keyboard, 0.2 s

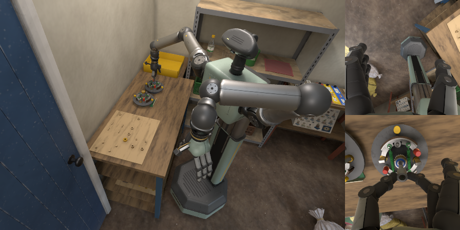R -84 993 1510, 1 100 5, 28 -5 96, 14, tips 0 -17 144, 23 79 145, 0 15 146, -23 87 141. L 125 626 404, 0 100 0, -52 0 86, 126, tips 0 76 145, 23 -74 147, 0 -74 147, -23 -74 147. Base. Camera 1135, 6 70 71, 100 -8 0

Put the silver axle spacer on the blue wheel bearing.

R> a1 f3 s1 x14
